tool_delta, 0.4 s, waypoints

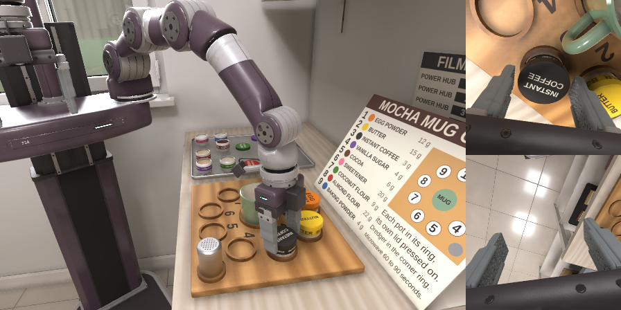R -326 106 440, 0 100 0, 80 0 61, 94. L 82 378 438, 6 100 -6, 70 0 72, 68. Base. Camera 436, -2 41 91, 100 5 0

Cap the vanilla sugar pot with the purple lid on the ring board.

R500500500500500500500 L504508461500500501500 B500500500
